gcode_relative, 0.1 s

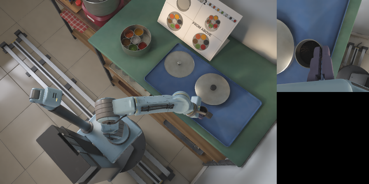R 404 -330 73, 30 -56 -77, -88 -47 0, 4. Base. Camera 54 -316 1166, 20 27 -94, 69 -73 -6

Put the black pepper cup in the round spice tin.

G91 G1 X4.0 Y11.6 Z15.9 A0.0 B0.1 C1.3 S0.0
